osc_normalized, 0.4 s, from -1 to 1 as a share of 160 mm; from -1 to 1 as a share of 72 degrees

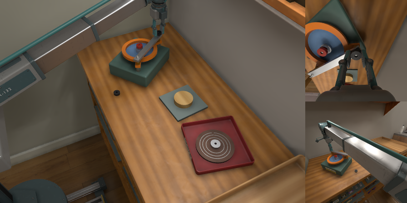R 928 226 170, 0 0 -100, 99 13 0, 29. Base. Camera 419 -774 916, 28 60 -75, 90 -44 -1

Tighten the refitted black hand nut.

[-0.001, -0.005, -0.001, 0.000, 0.000, -0.662, 1.00, 0.000, 0.000, 0.000]
